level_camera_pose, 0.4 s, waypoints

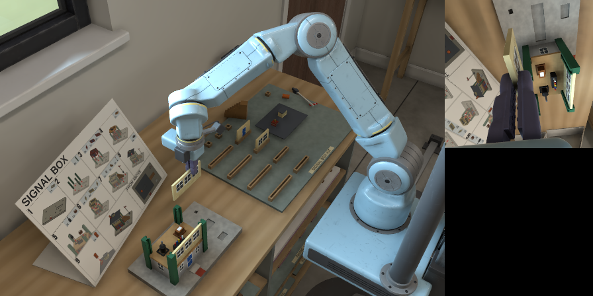R -81 843 837, 0 100 0, 81 0 -58, 4. Base. Camera 1062, 0 68 73, 100 0 0
R480711459500600500581500442004 B500500500

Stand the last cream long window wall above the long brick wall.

R468709441499600501580501440000 B500499500
